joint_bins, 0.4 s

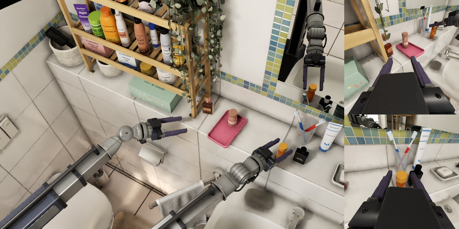R joints 21 133 146 0 -18 0, 895 -499 93, 88 -34 -32, -36 -93 0, 54. L joints -13 81 105 55 -32 -59, 796 -106 96, 73 -61 -31, -64 -77 0, 52. Torso joints 817. Camera 153 -597 1393, 43 35 -83, 52 -85 -9

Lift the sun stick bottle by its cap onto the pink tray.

128 128 128 128 128 128 43 128 128 128 128 128 128 164 128
